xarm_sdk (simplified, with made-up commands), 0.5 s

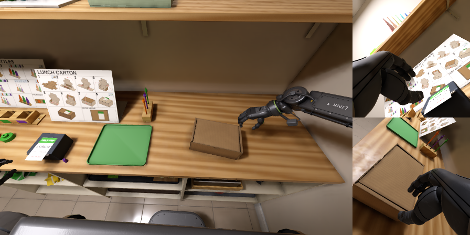R 498 -305 150, -5 1 -100, 26 97 0, 40, tips 13 13 104, 18 66 105, 3 66 105, -11 66 102, -23 68 92. L 265 636 140, 87 2 -50, -50 -2 -87, 30, tips 13 -18 105, 17 -61 105, 3 -61 105, -10 -61 102, -23 -63 92. Base. Head 3 50. Camera 129 5 632, 64 3 -77, 5 -100 0
right.set_servo_cartesian([497.6, -304.6, 149.6, -179.8, -2.9, 165.0])
right.set_gripper_position(423)
right.move_thumb(12.7, 13.1, 104.4)
right.move_index(17.6, 65.8, 105.0)
right.move_middle(3.2, 65.8, 104.9)
right.move_ring(-10.5, 66.1, 102.1)
right.move_little(-23.0, 67.6, 91.6)
left.set_servo_cartesian([264.9, 636.1, 140.4, -119.9, -0.2, -88.6])
left.set_gripper_position(314)
left.move_thumb(12.9, -18.4, 104.8)
left.move_index(17.4, -60.7, 105.1)
left.move_middle(2.9, -60.8, 104.9)
left.move_ring(-10.3, -61.1, 102.0)
left.move_little(-23.0, -62.9, 92.0)
base.move(0.0, 0.0, 0.0)
head.move(3.1, 50.0)

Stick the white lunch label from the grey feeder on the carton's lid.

right.set_servo_cartesian([497.8, -313.5, 150.0, -179.7, -2.9, 165.0])
right.set_gripper_position(424)
right.move_thumb(12.7, 12.7, 104.8)
right.move_index(18.4, 65.9, 105.4)
right.move_middle(4.0, 66.3, 105.4)
right.move_ring(-10.6, 66.2, 102.1)
right.move_little(-23.0, 67.9, 91.7)
left.set_servo_cartesian([264.8, 636.4, 140.2, -119.9, -0.3, -88.6])
left.set_gripper_position(316)
left.move_thumb(12.6, -17.9, 104.5)
left.move_index(17.4, -60.9, 105.1)
left.move_middle(2.9, -60.9, 104.9)
left.move_ring(-10.2, -61.1, 102.0)
left.move_little(-23.0, -62.7, 92.0)
base.move(0.0, 6.7, 0.0)
